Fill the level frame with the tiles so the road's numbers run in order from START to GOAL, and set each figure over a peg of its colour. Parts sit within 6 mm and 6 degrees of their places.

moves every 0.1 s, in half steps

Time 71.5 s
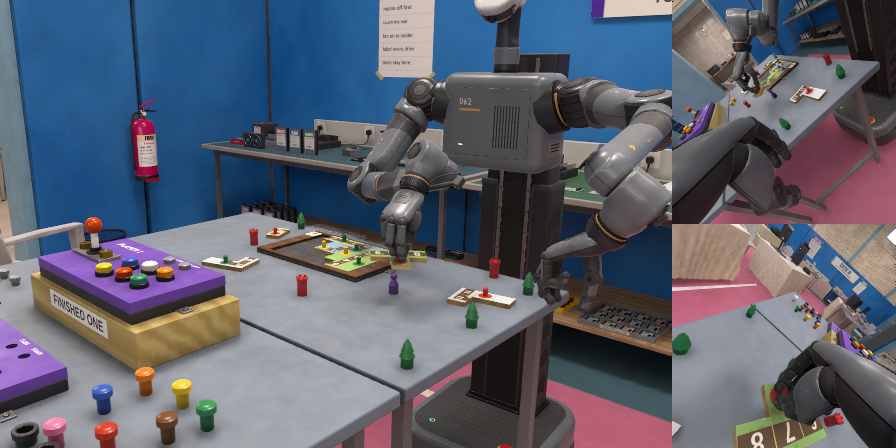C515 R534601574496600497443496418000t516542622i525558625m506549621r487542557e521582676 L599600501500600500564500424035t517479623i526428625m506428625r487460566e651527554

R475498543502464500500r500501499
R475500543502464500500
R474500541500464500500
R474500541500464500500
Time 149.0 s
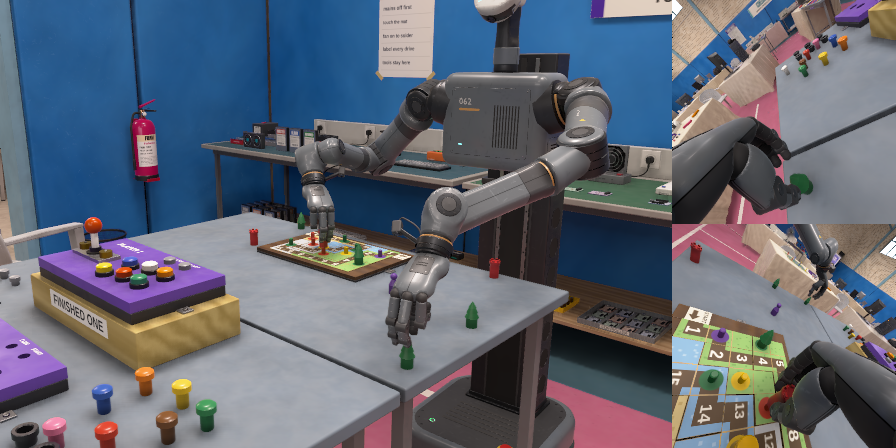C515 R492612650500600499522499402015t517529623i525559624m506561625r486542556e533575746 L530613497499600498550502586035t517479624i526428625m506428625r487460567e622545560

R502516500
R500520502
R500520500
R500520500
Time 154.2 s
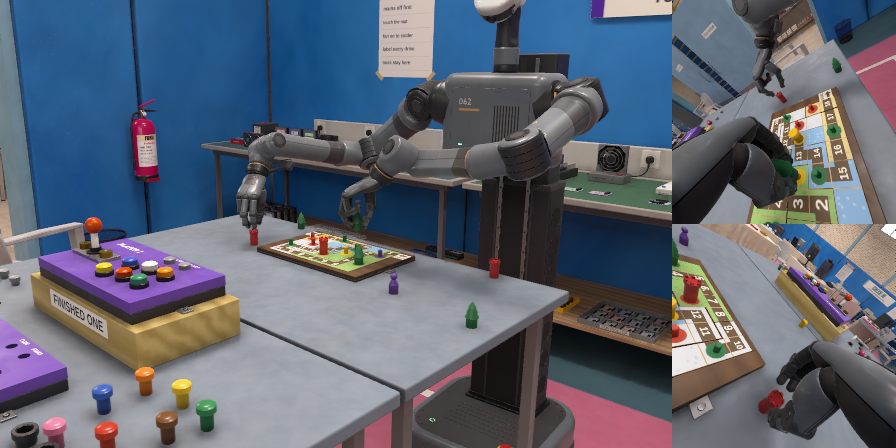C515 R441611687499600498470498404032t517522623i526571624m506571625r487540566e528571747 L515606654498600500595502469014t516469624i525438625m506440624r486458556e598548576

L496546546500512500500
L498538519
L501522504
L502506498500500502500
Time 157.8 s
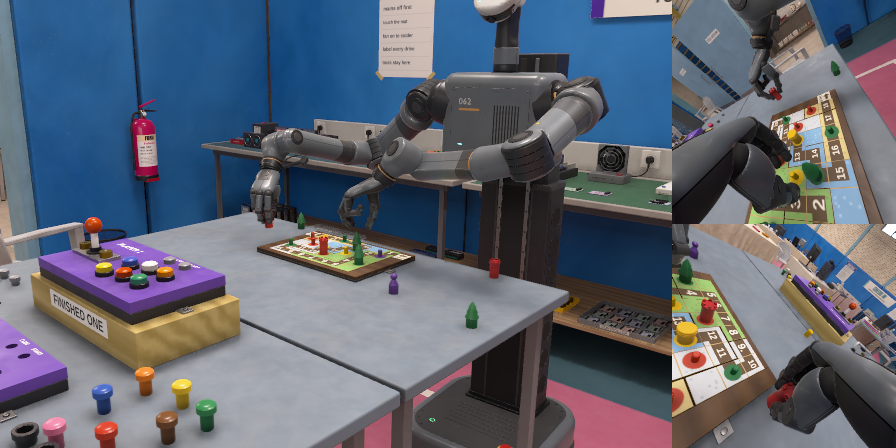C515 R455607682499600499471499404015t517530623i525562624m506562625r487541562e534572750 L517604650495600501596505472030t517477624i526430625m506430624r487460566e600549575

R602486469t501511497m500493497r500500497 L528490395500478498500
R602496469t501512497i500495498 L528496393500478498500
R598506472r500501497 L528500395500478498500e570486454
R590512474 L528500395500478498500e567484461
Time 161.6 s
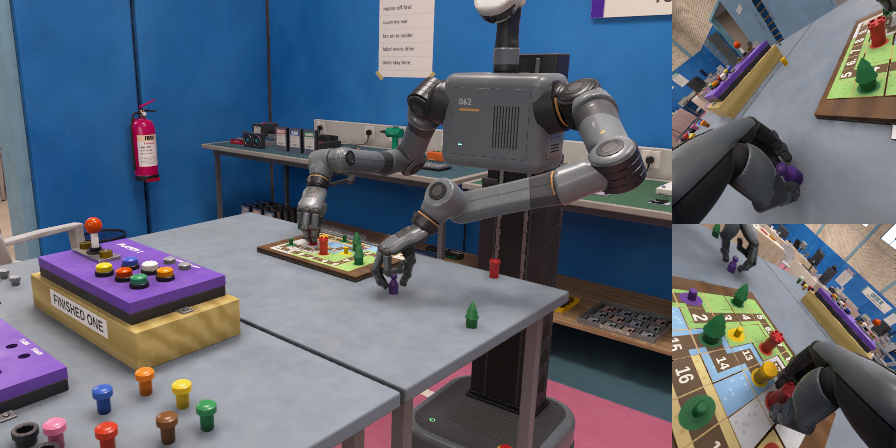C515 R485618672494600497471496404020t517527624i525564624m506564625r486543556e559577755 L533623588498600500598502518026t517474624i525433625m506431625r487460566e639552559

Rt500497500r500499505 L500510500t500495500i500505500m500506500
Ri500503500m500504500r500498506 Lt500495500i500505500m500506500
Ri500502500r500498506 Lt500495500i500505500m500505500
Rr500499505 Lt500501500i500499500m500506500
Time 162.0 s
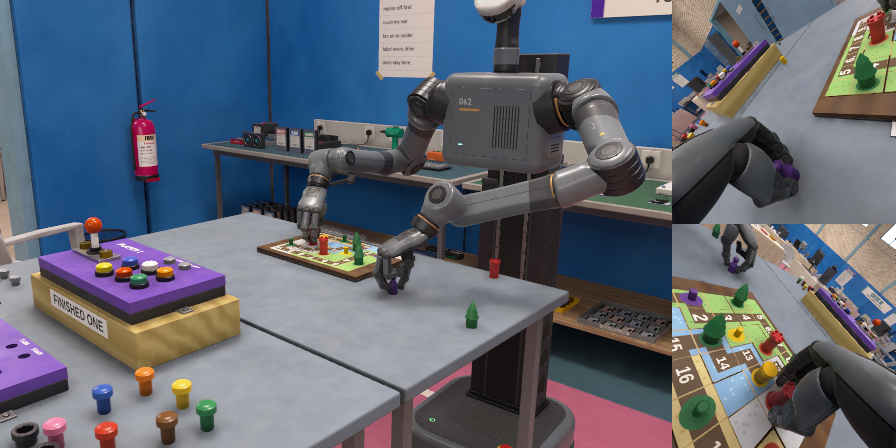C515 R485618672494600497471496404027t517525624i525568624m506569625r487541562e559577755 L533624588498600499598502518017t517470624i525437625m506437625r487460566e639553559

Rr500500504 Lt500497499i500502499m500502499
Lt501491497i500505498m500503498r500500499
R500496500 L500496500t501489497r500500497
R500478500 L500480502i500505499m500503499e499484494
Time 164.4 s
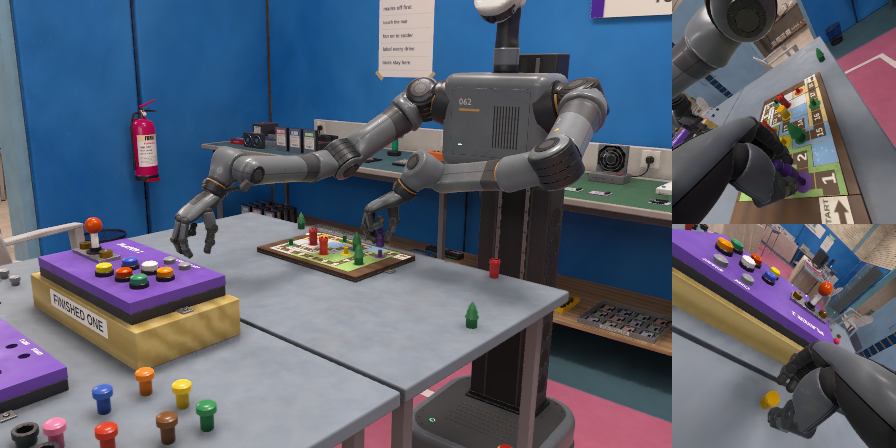C515 R415609606500600499417500444031t517523624i526571624m506571625r487540566e504564677 L529612644498600500594502466014t516469624i525438625m506439624r486457556e612551567

R488542484499504504500
R497528497 Lt502486496
hold
R500502500500500500500
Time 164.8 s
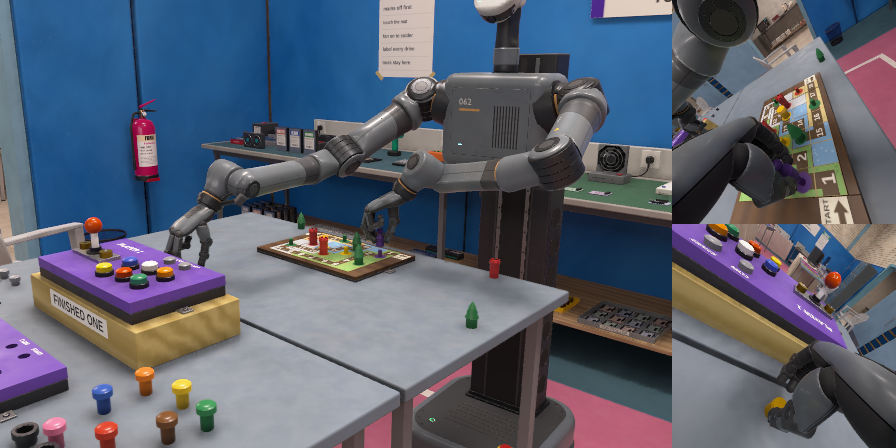C515 R413614604498600499416498446031t517523624i526571624m506571625r487540566e504563673 L529612644498600500594502466014t516468624i525438625m506439624r486457556e612551567

hold
hold
L500508500
L502516500500500502500
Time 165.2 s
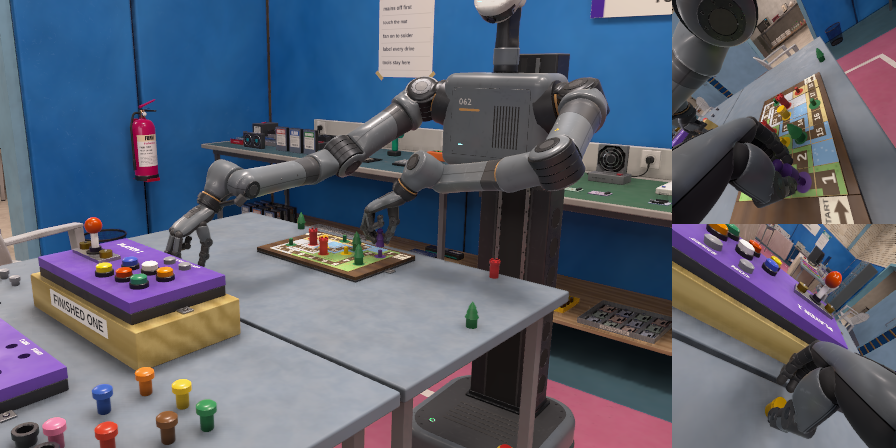C515 R413615603498600499416498446031t517523624i526571624m506571625r487540566e504563672 L529613644498600500594502466014t516468624i525438625m506439624r486457556e612552567

L502516500
L500512500
L500514500
L500518500
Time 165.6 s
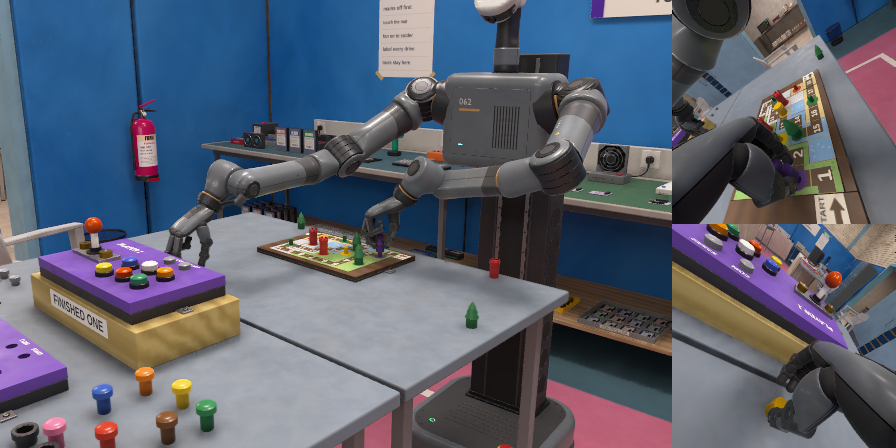C515 R413615604498600499416498446031t517523624i526571624m506571625r487540566e504563673 L530616644497600500594503466014t516468624i525438625m506439624r486457556e613554568

L500520500
L500520500
L500514500
hold
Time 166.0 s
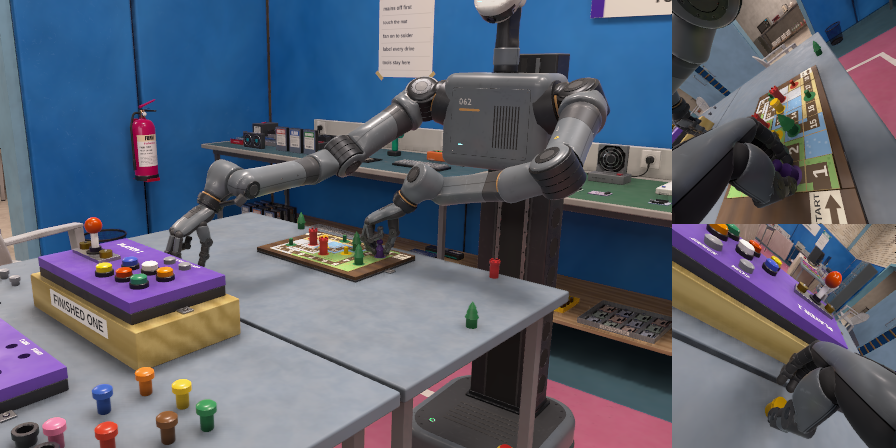C515 R413615604498600499416498446031t517523624i526571624m506571625r487540566e504563673 L529620644497600500594503466014t516468624i525438624m506439624r486457556e614556569

hold
hold
R493506508 Lt502493498i500504499m500503499
R487512515 Lt501500500i500500501m500501500
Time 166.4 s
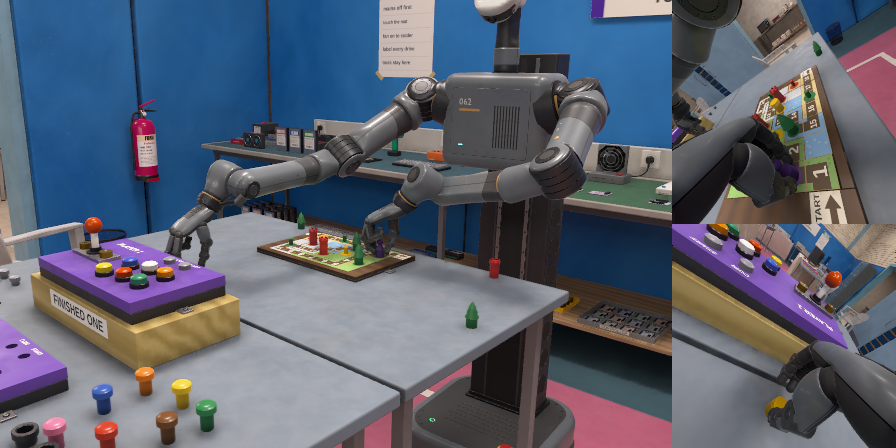C515 R413615604498600499416498446031t517523624i526571624m506571625r487540566e504563672 L529620644497600500594503466014t516468624i525438624m506439624r486457556e614556569

R490522512 Lt500501500i500499500m500499500
R497530505t500503500i500498500m500497500 Lt500501500i500498500m500498500
R500526500t500505500i500496500m500495500 Lt500502500i500498499m500497500
R500516498t500505500m500495500 L502500500t500503500i500497500m500497500
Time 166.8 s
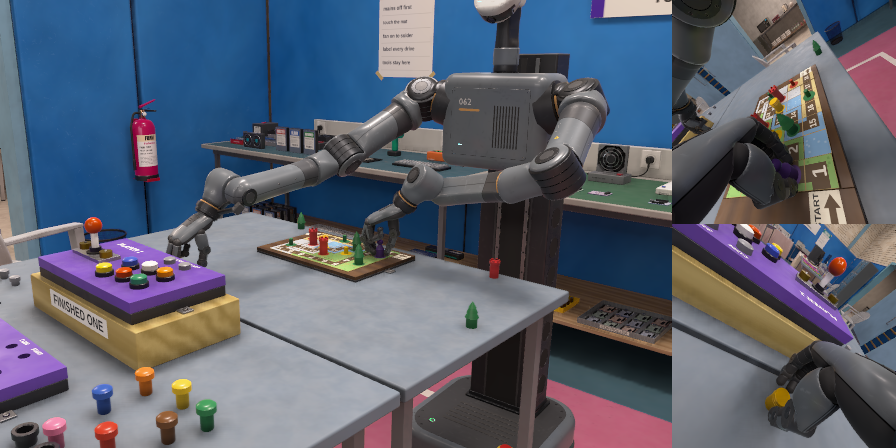C515 R411620606499600499416498446027t517525624i526569624m506568625r487540566e505562671 L529620644497600500594503466018t516471624i525435625m506437624r486457556e614557569

R502508498t500505500i500496500m500495500 Lt500504500i500496500m500496500r500502504
Rt500504500i500496500m500495500 Li500498500r500503506
Rt500504500i500496500m500495500 Li500499500r500502507
Rt500499500i500496500m500499500 Lm500499500r500501506
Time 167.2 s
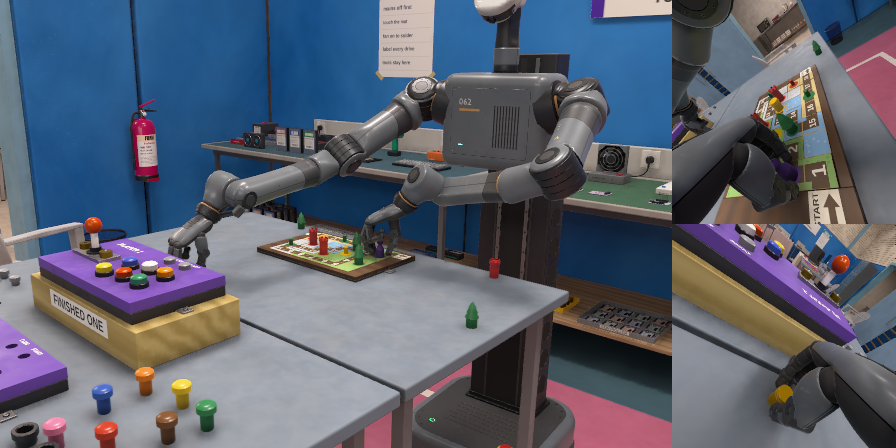C515 R411621606498600499416498446019t517529624i525565625m506563625r487540566e505562670 L530620644497600500594503466025t516474624i525433625m506433624r487460562e614557569

Rt500503499i500499500m500498499 Lm500499500r500500504
Rt501509498i500498499m500497498r500500498 Lr500500503
R500496500t501514496i500496498m500494497r500500497 L500496500
R500480502t501514496i500495498 L500480500
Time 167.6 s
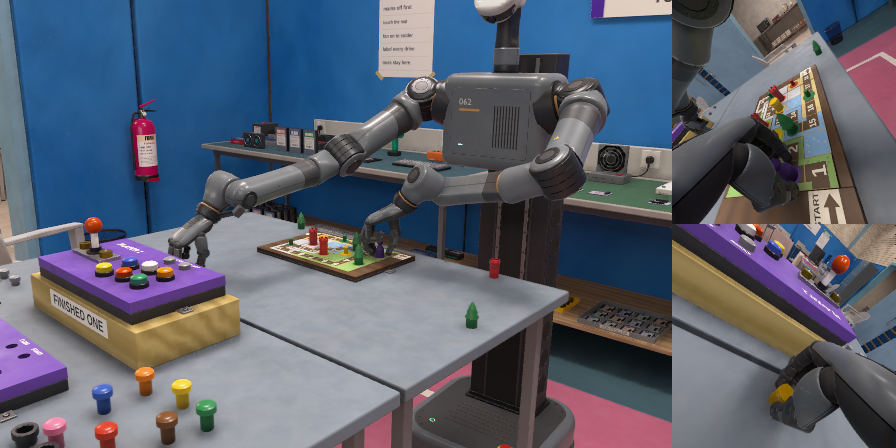C515 R411621606498600499416498446016t517530623i525564624m506562624r487541565e505562670 L530620644497600500594503466026t516475624i525432625m506432625r487460566e614556569

R503458503500498500500i500494499m500494498r500500497 L500458500t500502500i500497500m500497500
R514436509500490500500t501510497r500500497 L505438493t500504500i500495500m500496500e498458482
R531422518500482500500 L510428479502496500500m500496500e509452475
R549432528500474500500r500500497 L521452446502484500500e538468469
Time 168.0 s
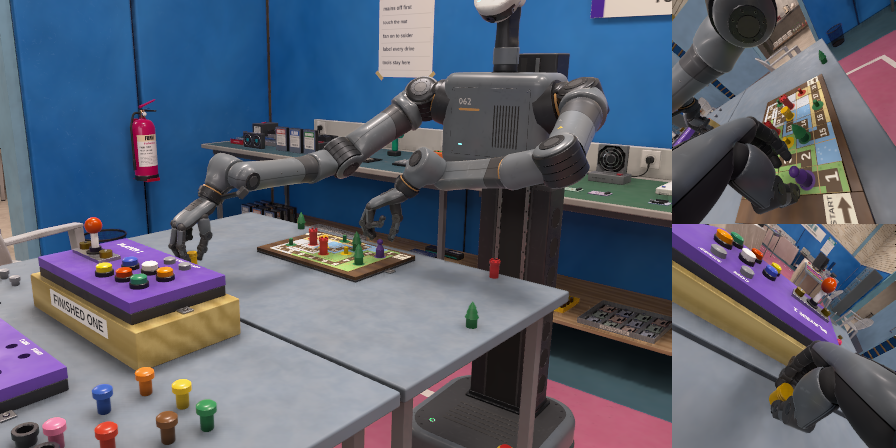C515 R414609607498600499420498440014t517532623i525563625m506562624r487541561e504565680 L530608642497600501594503467033t516478624i526428625m506429625r487460567e614549565

R563454533500468500500 L532484415500474500500
R569474536500464498500 L537500398500470498500
R569486534500462498500r500501498 L538502395500470498500
R567496534500462498500 L537502398500470500500
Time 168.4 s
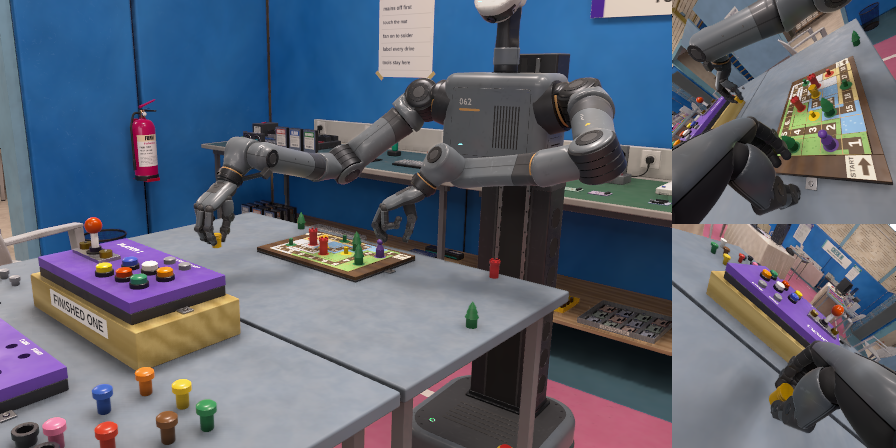C515 R429602614498600499438498421014t517532623i525563625m506562624r487541559e506573696 L538606621497600501599503488034t516478624i526428625m506428625r487460567e631547558

R567498536500462498500 L537502400500470500500e582478482
R569500536500464498500r500501498 L537502400500472498500
R569500534500464498500 L537502400500472498500
R569500534500462498500 L537500400498470500500
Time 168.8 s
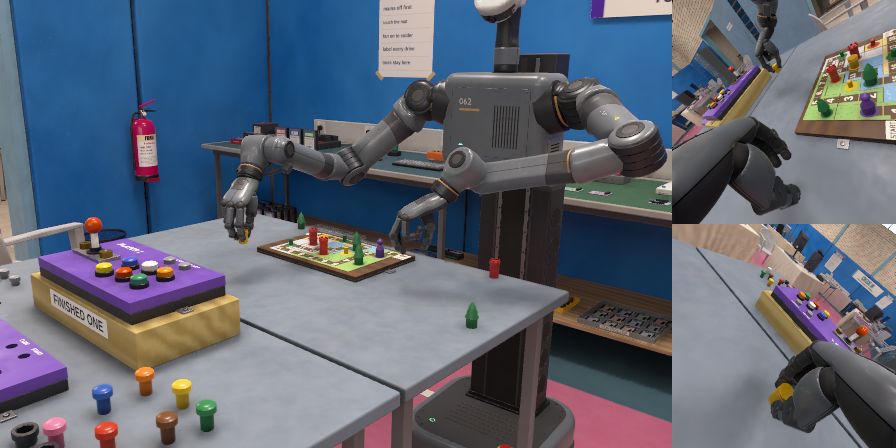C515 R444602622498600498462498408014t517532623i525563625m506562624r487542557e510576710 L546606599497600500599503510034t516478624i526428625m506428625r487460567e649542555

R569500534500462498500 L537500398498470500500
R569500534500464498500 L537500398500470498500
R569500534500464498500 L537500400500470498500e552472505
R567500534500462498500 L537500400500470500500e546470506
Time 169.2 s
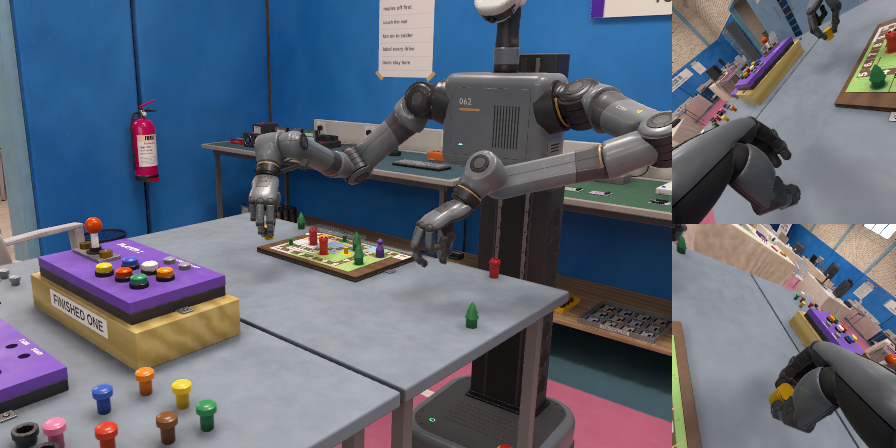C515 R460602629499600498489498401014t517532623i525563625m506562624r486542556e514577721 L554606577498600499595502532034t516478624i526428625m506428625r487460567e662537556

R569502534500462498500 L537502398500472500500e541472507
R569500534500462498500 L537504398500472500500
R567500534502464500500 L537506400500470500500
R569500534502464500500 L535514406500472500500
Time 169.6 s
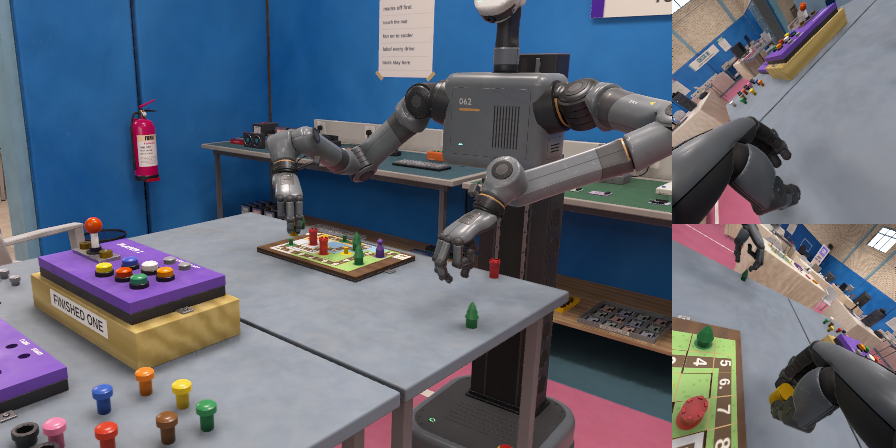C515 R475602636499600499517499401014t517532623i525563625m506562624r486542556e519577729 L562607554498600499585502553034t516478624i526428625m506428625r487460567e671532558

R569500532500464498500 L530520415500476500500
R569502532500462498500 L521526440498482498500
R569502534500462498500 L511528467498490498500
R569500534500464498500 L504518489500496500500
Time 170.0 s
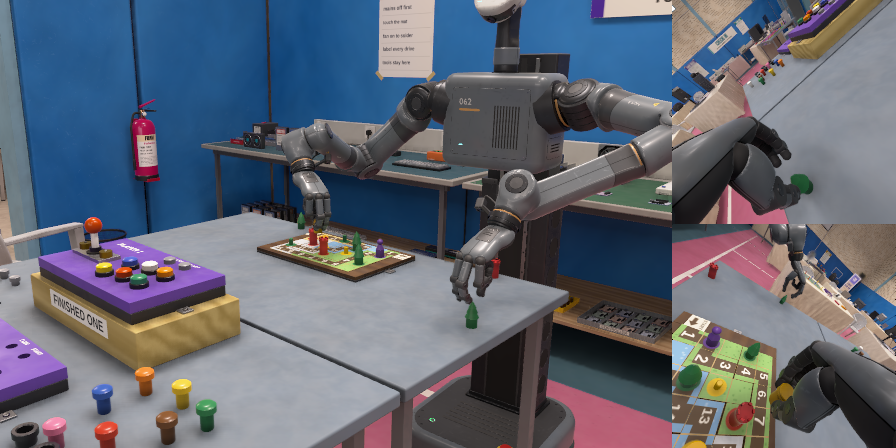C515 R490602643500600498544499410014t517532623i525563625m506562624r486542556e523576737 L567613541499600499577502564034t516478624i526428625m506428625r487460567e673534559

R567504532500464498500
R564516531502464500500
R557530528502468500500
R536538516500480498500t500510498i500494498r500501500 L500500500
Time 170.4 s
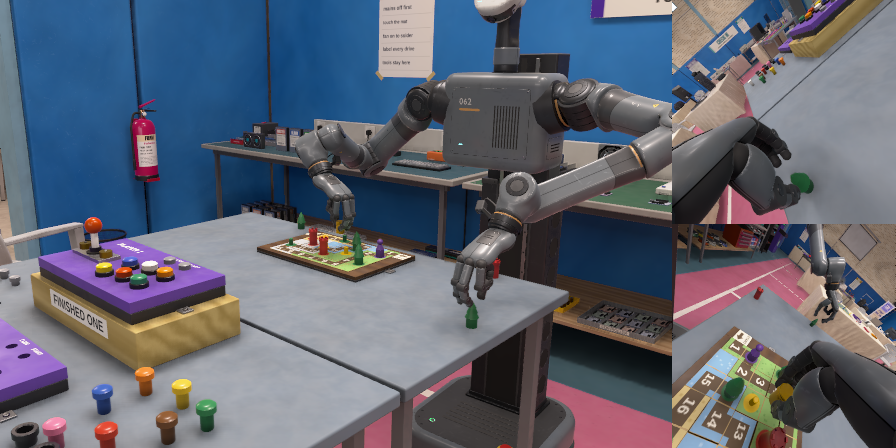C515 R504605650500600499565499424014t517532623i525563625m506562624r486542556e528575742 L567613540498600499577502564034t516478624i526428625m506428625r487460567e673534559

R516536507500492498500
R505522503
hold
hold
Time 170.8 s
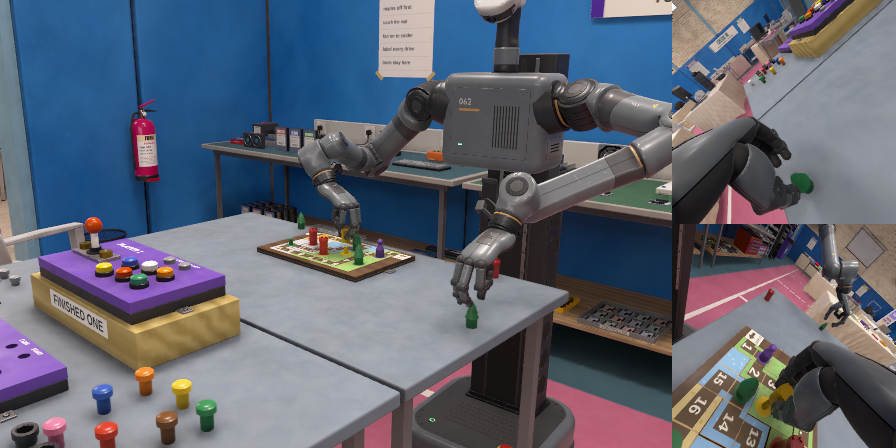C515 R506610651501600499568499427014t516532623i525563624m506562624r486543556e530576743 L567613540498600499577502564034t516478624i526428625m506428625r487460567e673534559

hold
R500508502
R501516504
R501516504
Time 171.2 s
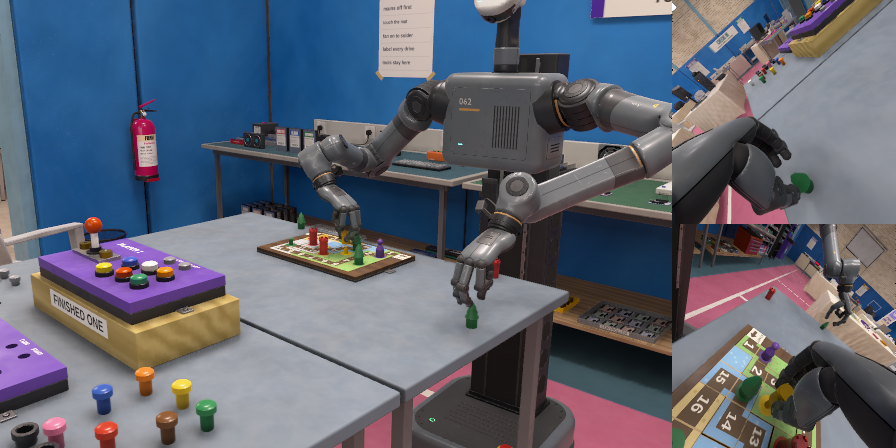C515 R506613652501600499568499427014t516532623i525563624m506562624r486543556e530576744 L567613540498600499577502564034t516478624i526428625m506428625r487460567e673534559

R500514502
R500516500
R500518500
R500520500
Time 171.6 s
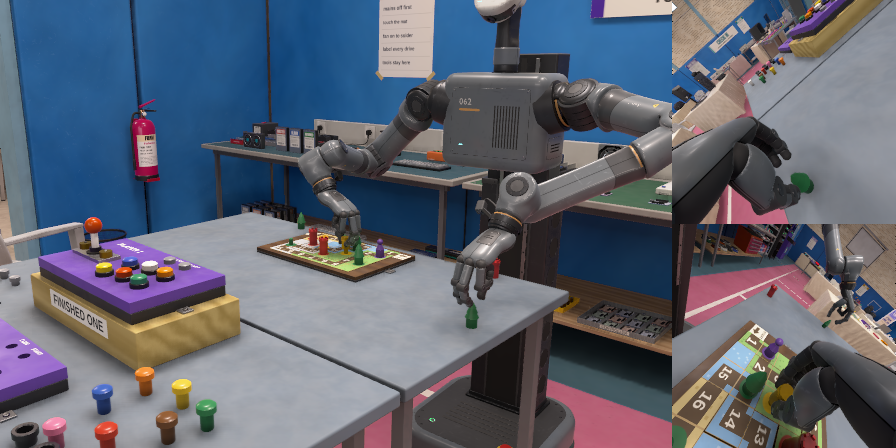C515 R506616652501600499568499427014t516532623i525563624m506562624r486543556e531576744 L567613540498600499577502564034t516478624i526428625m506428625r487460567e673534559

R500522500
hold
R500504502
hold
hold
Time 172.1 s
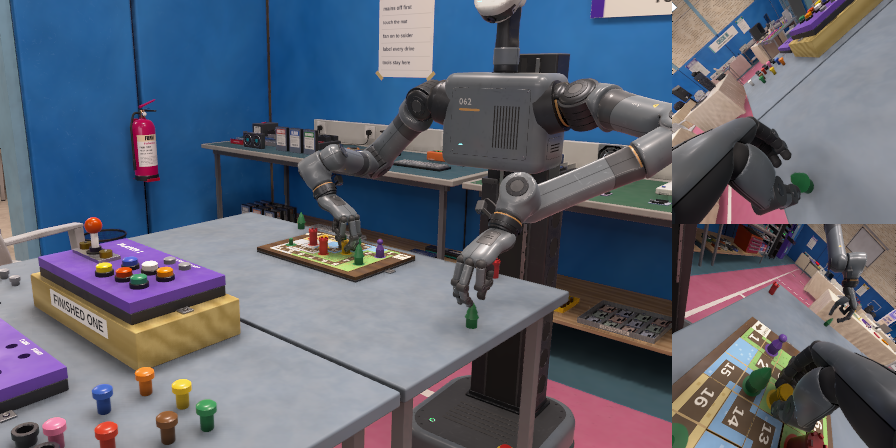C515 R506619652501600499568499427014t516532623i525563624m506562624r486543556e532577744 L567613540498600499577502564034t516478624i526428625m506428625r487460567e673534559

Rt501508498i500496499m500496499
Rt500503499i500499499m500499499
Rt500499500i500501500m500501500
Rt500499500i500501500m500501500
Rt500498500i500502500m500502500
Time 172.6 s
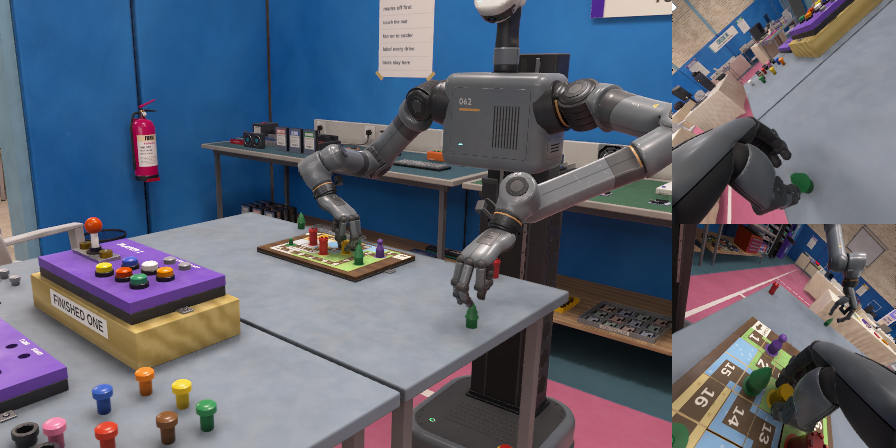C515 R506619652501600499568499427017t516530624i525565624m506564625r486543556e532577744 L567613540498600499577502564034t516478624i526428625m506428625r487460567e673534559

R500496500t501500500i500499500m500500499
R500480500t500497500i500503500m500503500
R502460498t500493500i501507500m500508500r500498504
R515448484500496500500t500493500r500499505
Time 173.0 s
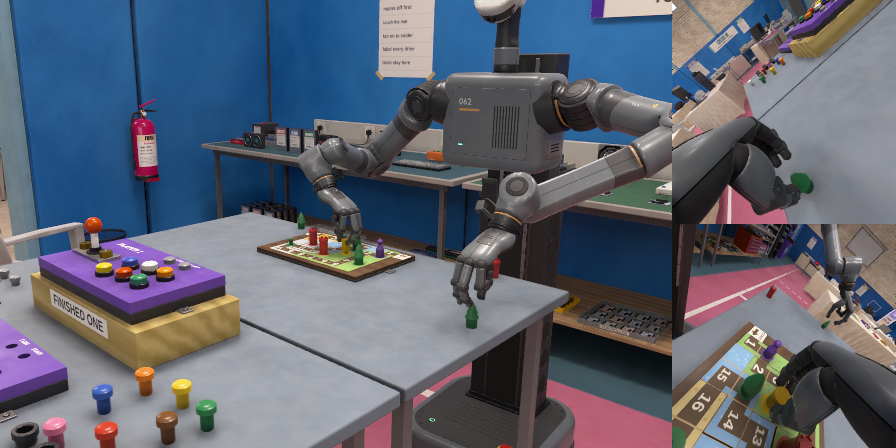C515 R507613651501600499568499427027t516526624i526569624m506569625r487542558e531576744 L567613540498600499577502564034t516478624i526428625m506428625r487460567e673534559

R533448466500492500500i500504500m500505500r500499505
R556464447500490500500m500501500r500499506e478510466
R574484435500486500500e478518456
R581494433500484500500r500499504e479520449
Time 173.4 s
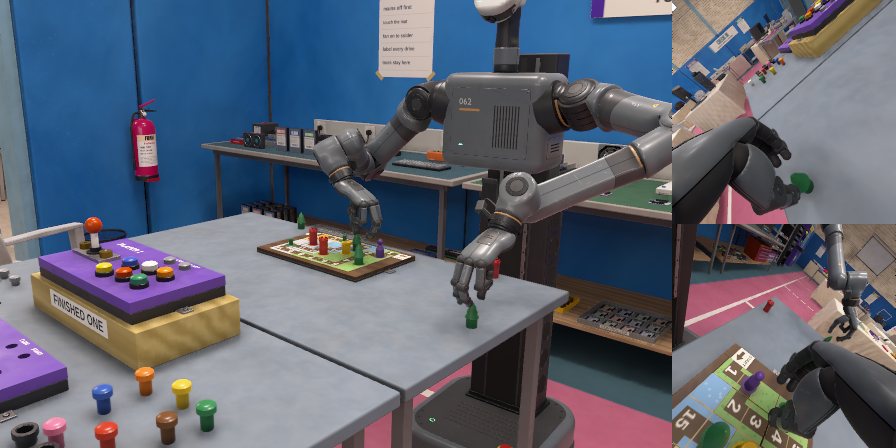C515 R520607640501600499575499434033t516523624i526572624m506572625r487541565e526578737 L567613540498600499577502564034t516478624i526428625m506428625r487460567e673534559

R584496436500484500500
R589496439500484498500
R592498445498484498500r500500501
R595498450498484500500
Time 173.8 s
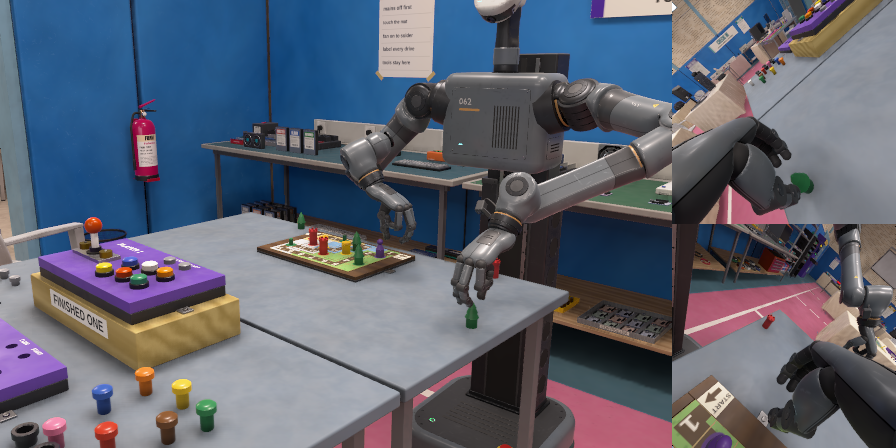C515 R540606627501600500582499443033t516522624i526572624m506572625r487540566e521582724 L567613540498600499577502564034t516478624i526428625m506428625r487460567e673534559

R597498456498484500500e503524438
R600498459500484498500e508526437
R601498465500484498500e511522438
R600500472498484500500e513520440
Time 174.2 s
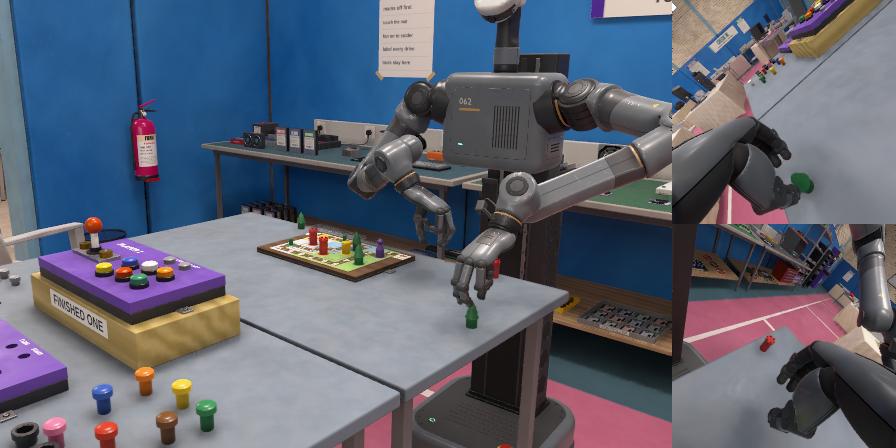C515 R562606619501600500589499454033t516522624i526572624m506572625r487540567e522587710 L567613540498600499577502564034t516478624i526428625m506428625r487460567e673534559

R603500477498484500500e518520441
R605500483500484498500e522518442
R604502487500484498500e527516445
R601510492500484498500e530514452
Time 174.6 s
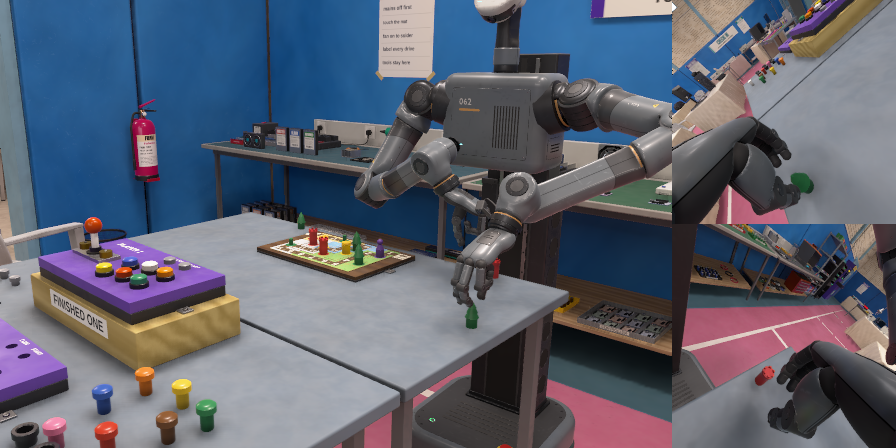C515 R584607615501600500594499465033t516522624i526572624m506572625r487540567e527591697 L567613540498600499577502564034t516478624i526428625m506428625r487460567e673534559

R591516496500486500500e531514462
R564520500498492500500
R537522500498496498500
R515514501500498498500
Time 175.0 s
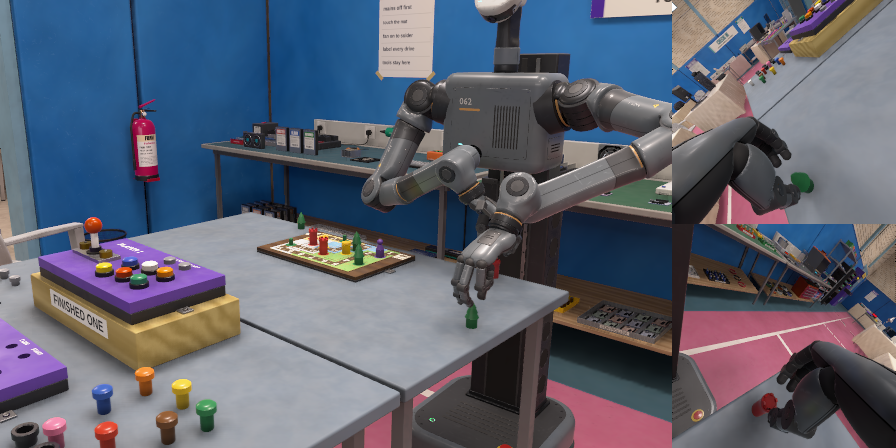C515 R597612615501600500596499471033t516522624i526572624m506572625r487540567e532593692 L567613540498600499577502564034t516478624i526428625m506428625r487460567e673534559

hold
hold
hold
R499512504
R498526511
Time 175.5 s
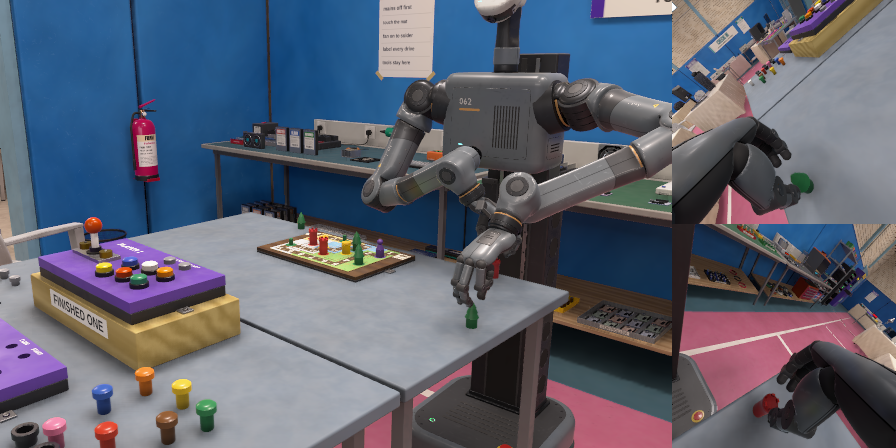C515 R597612615501600500596499471033t516522624i526572624m506572625r487540567e532593692 L567613540498600499577502564034t516478624i526428625m506428625r487460567e673534559

R498536509 L500500500
R498538502t500503500i500498500m500497500
R500532500t500505500i500496500m500495500
R500520500m500495500
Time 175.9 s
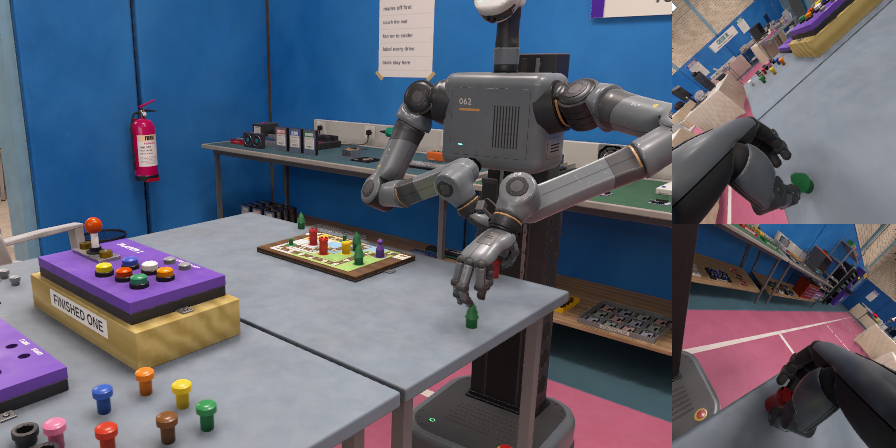C515 R596621616501600500596499471028t516525624i526570624m506569625r487540567e532593696 L567613540498600499577502564034t516478624i526428625m506428625r487460567e673534559

R500510500t500504500i500496500m500495500
Rt500504500i500496500m500495500
Rt500504500i500496500m500495500
Rt500501500i500496500m500499500
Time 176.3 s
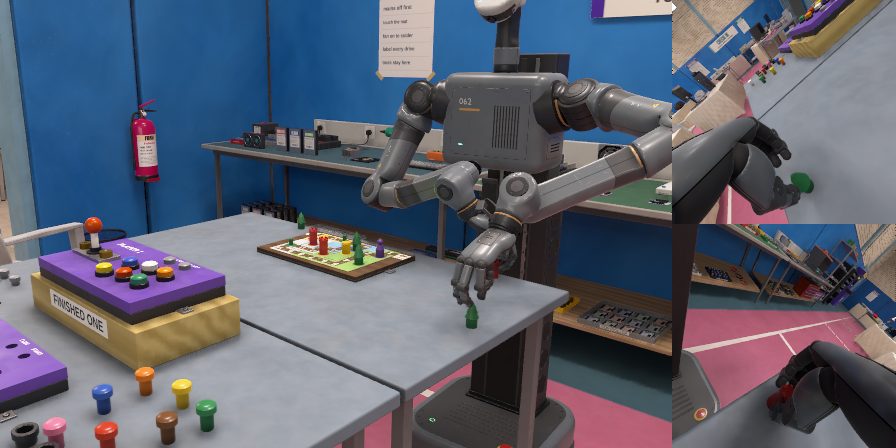C515 R596622616501600500596499471020t517528624i525566624m506564625r487540567e532593696 L567613540498600499577502564034t516478624i526428625m506428625r487460567e673534559

Rt500499500i500496501
Ri500496500
R500496500i500495500
R498480500t501504499i500498499m500498499
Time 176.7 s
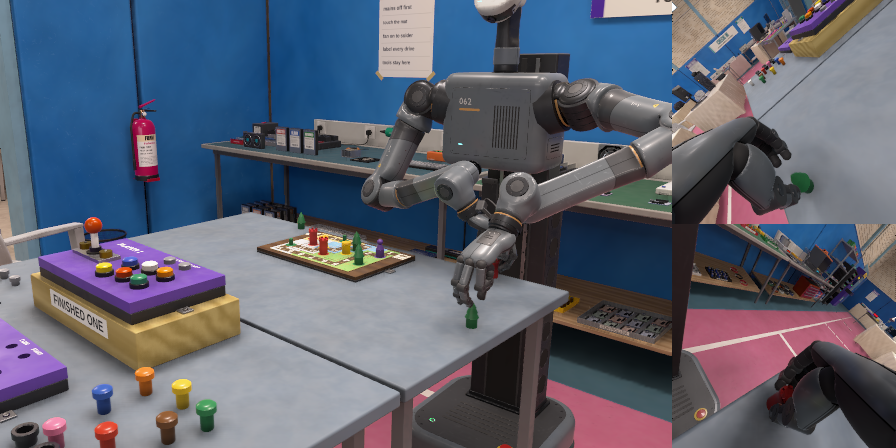C515 R596622616501600500596499471019t516527624i525561625m506564625r487540567e532593696 L567613540498600499577502564034t516478624i526428625m506428625r487460567e673534559

R496458501t501509498i500497499m500496499r500500498
R482434502i500498499m500497499r500500497
R462420504500502500500t501509498i500497499m500497499e484492491
R438428508500504500500t501509498i500496499m500496498r500500497
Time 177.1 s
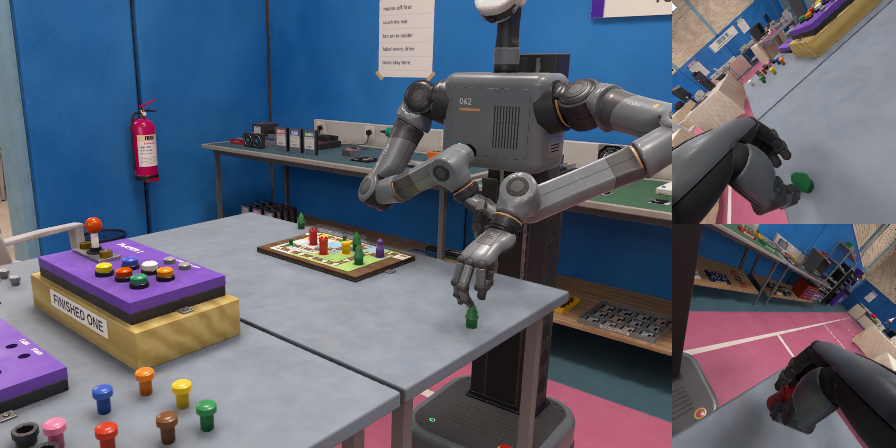C515 R593611617501600500596499470017t517529623i525561625m506563625r487541565e530592694 L567613540498600499577502564034t516478624i526428625m506428625r487460567e673534559

R418444510500506500500t501510498i500495499m500495498r500500497
R405460513500508500500t501511497i500494498
R398476519502508500500t501512497m500494498r500500497
R397490523502506500500t501513497e479484554
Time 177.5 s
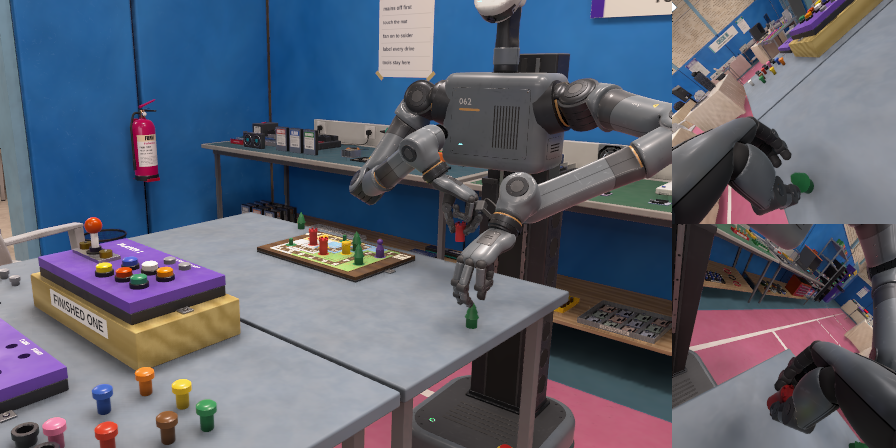C515 R572599619502600499594498465016t517530623i525561625m506563624r487541561e522588701 L567613540498600499577502564034t516478624i526428625m506428625r487460567e673534559

R397498527502506500500r500500497
R398502531500508500500r500501497
R400502537500508502500i500494498
R400502541502508502500
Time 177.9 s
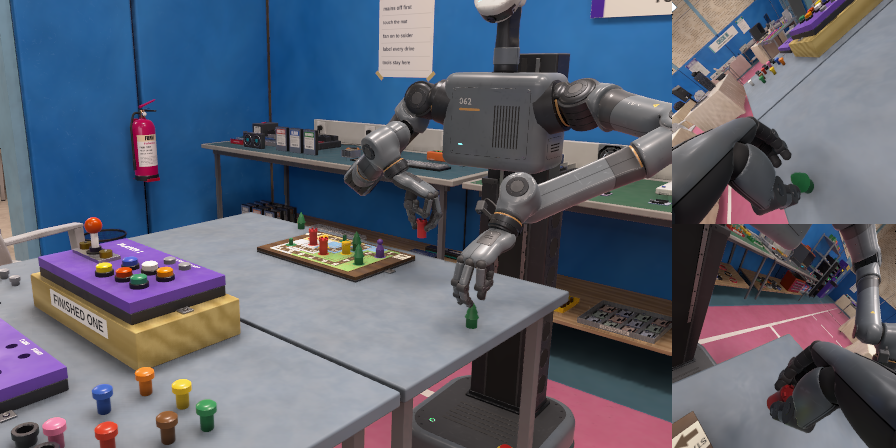C515 R550598626502600499592498460015t517530624i525561625m506563625r487541557e520584715 L567613540498600499577502564034t516478624i526428625m506428625r487460567e673534559

R403502544502508502500t500512496m500493497r500501499e500484555
R406502549500508500500
R408502555500508500500
R411502559500508502500
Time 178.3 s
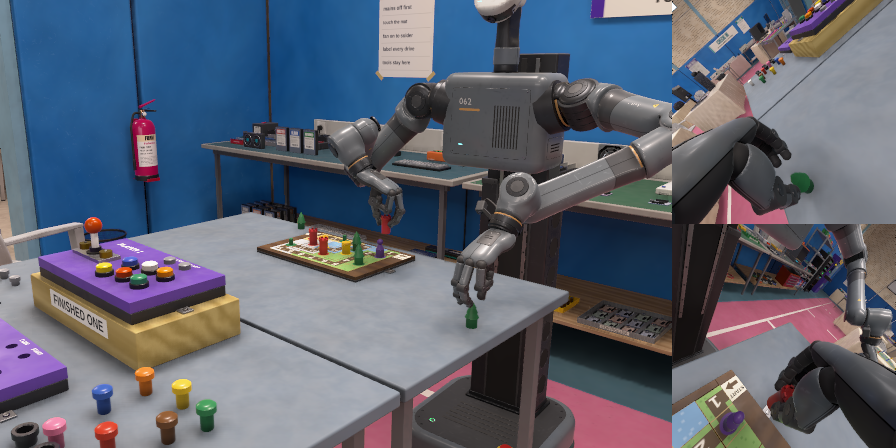C515 R529598637502600499589498454015t516530623i525561624m506563624r486542557e520579727 L567613540498600499577502564034t516478624i526428625m506428625r487460567e673534559

R413502562502508502500
R419502567502508500500e500462555
R421500571502508500500e500458557
R422500575502508502500t501510498i500495499m500494498r500501500
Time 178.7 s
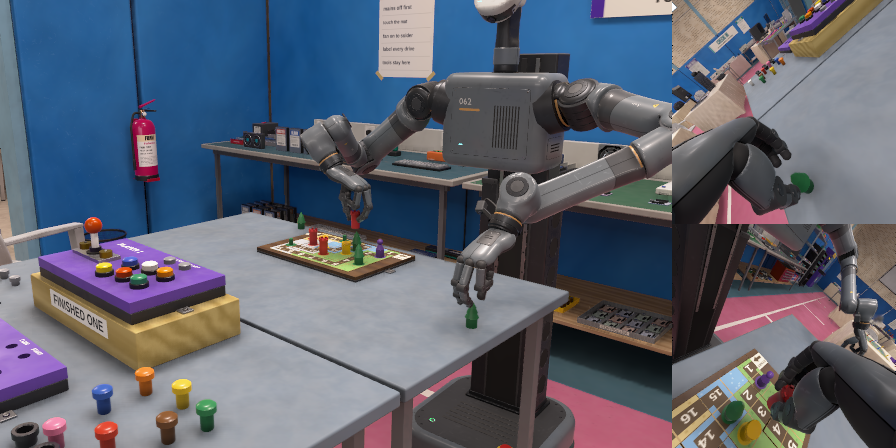C515 R511598651502600499586498449015t516530623i525560624m506563624r486542556e521572739 L567613540498600499577502564034t516478624i526428625m506428625r487460567e673534559

R427502578500508502500t501509498i500496499m500495498e510466547
R432502581500508500500t501510497i500495499e509456549
R435504584502506500500t501510498i500496499
R439510585502506500500t501509498e515466538
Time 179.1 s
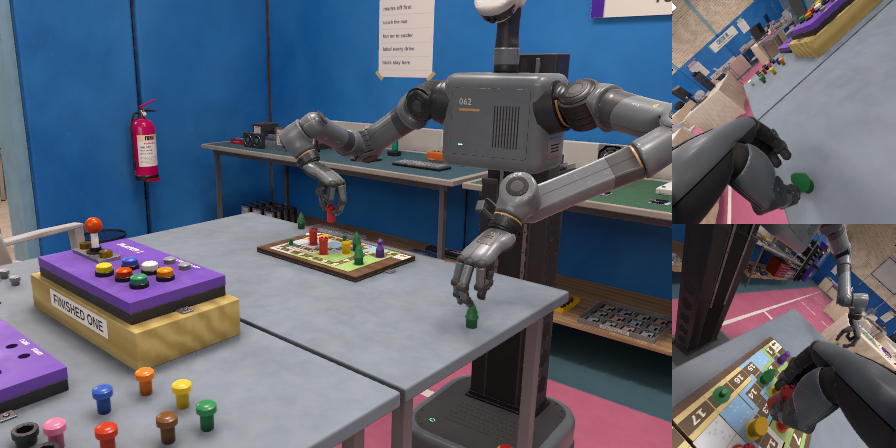C515 R495599669502600499583498444016t516530623i525561625m506563624r486543556e524565749 L567613540498600499577502564034t516478624i526428625m506428625r487460567e673534559

R443518584502508500500t501510497e515462538
R450530579500506502500t501509498e516476527
R460542570500504502500
R475542544502504500500t501510497
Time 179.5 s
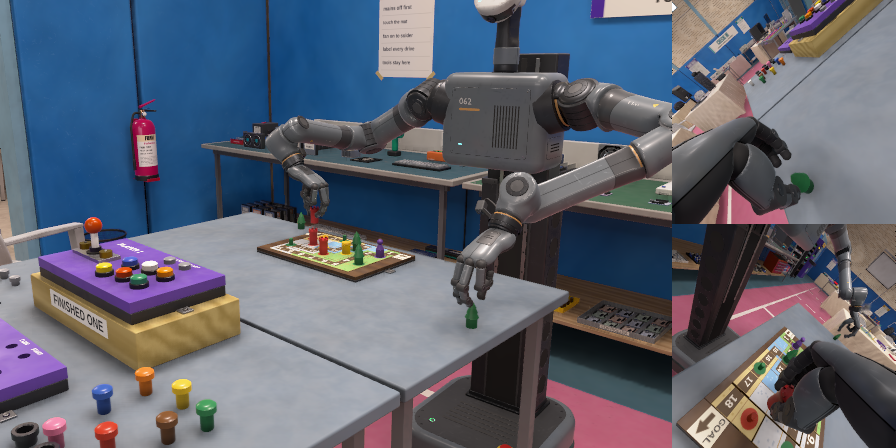C515 R485604684501600499581498441016t516530623i525561625m506563624r486543556e528560755 L567613540498600499577502564034t516478624i526428625m506428625r487460567e673534559

R490536519t501509498
R497520505
R500506500
hold
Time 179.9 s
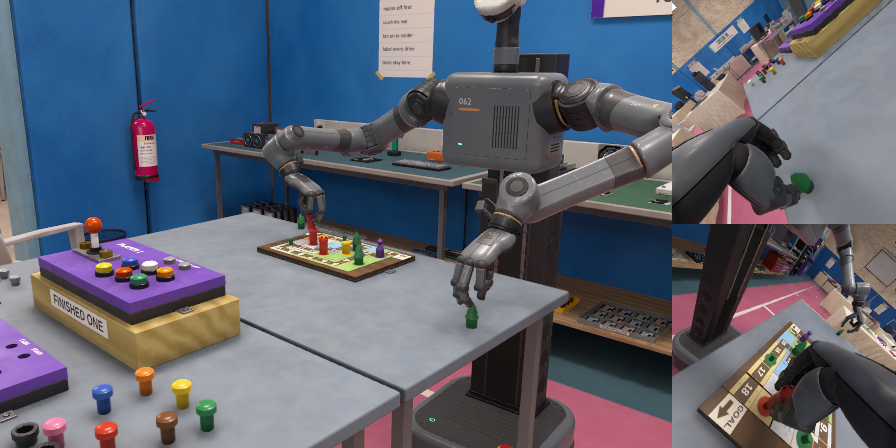C515 R482610689502600499580498440016t517530624i525561625m506563624r486543556e529561755 L567613540498600499577502564034t516478624i526428625m506428625r487460567e673534559

hold
R503506497
R507512494
R505512497
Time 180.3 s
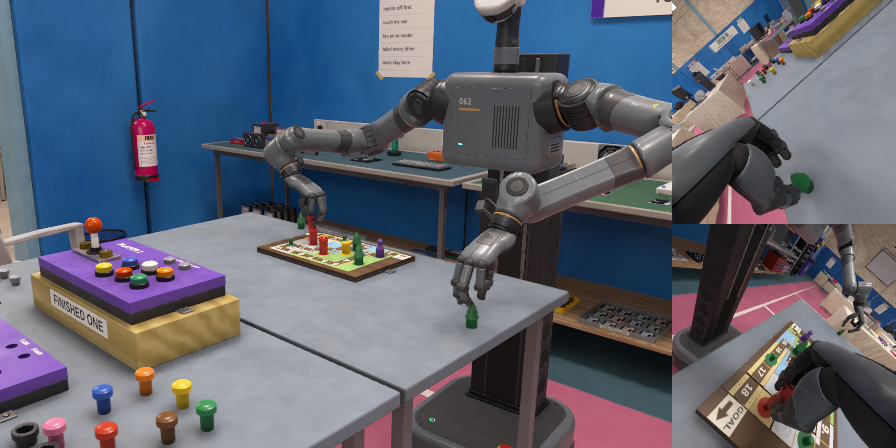C515 R483611688502600500580498440016t517530624i525561625m506563624r486543556e529562755 L567613540498600499577502564034t516478624i526428625m506428625r487460567e673534559

R502512500
R500516500
R500518500
R500520500
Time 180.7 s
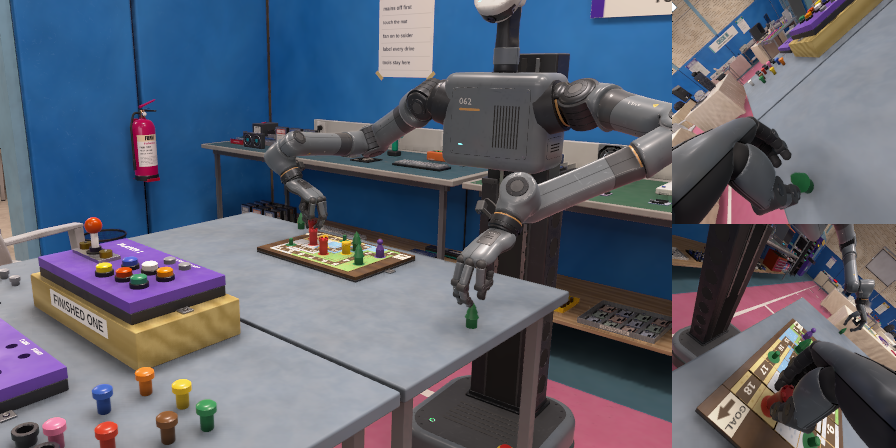C515 R483615688502600499580498440016t517530624i525561625m506563624r486543556e529563754 L567613540498600499577502564034t516478624i526428625m506428625r487460567e673534559

R500520500
R502512500
hold
Rt500510497
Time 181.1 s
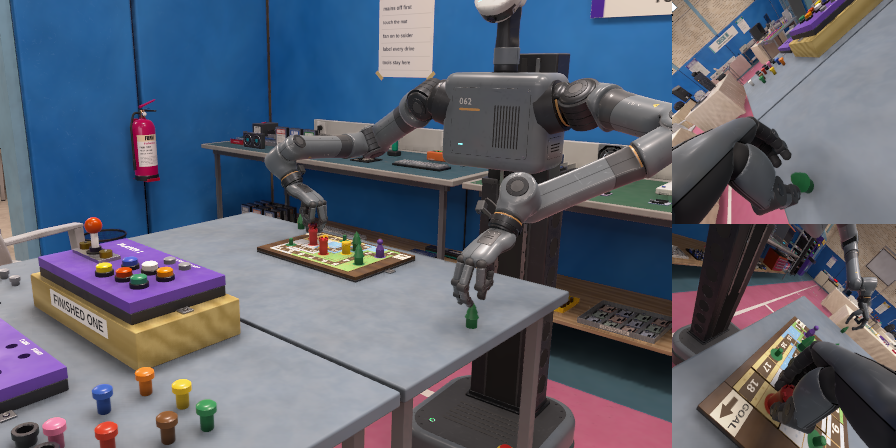C515 R483617688501600500580499440015t516530623i525560625m506563624r486543556e529563754 L567613540498600499577502564034t516478624i526428625m506428625r487460567e673534559

Rt501512496i500495498m500495498
Rt500509498i500496499m500496499 L500502500
Rt500503500i500499500m500498500 L500516502498500500500
Rt500499500i500501500m500501500 L501532504
Rt500499500i500502500m500501500 L500542502
